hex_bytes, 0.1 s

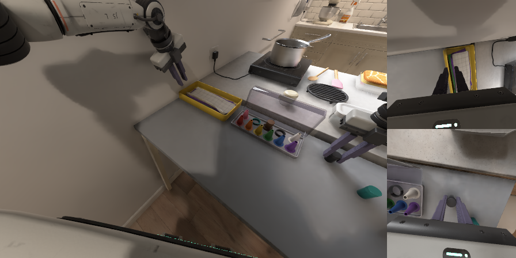R 492 399 233, 0 100 0, 76 0 -65, 28. L -50 283 548, 26 90 35, 59 -43 68, 20. Base. Head 10 48. Camera 424, 0 74 67, 100 0 0

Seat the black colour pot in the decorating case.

8008007DA800800800CD1800800800800800800D78800800800800800
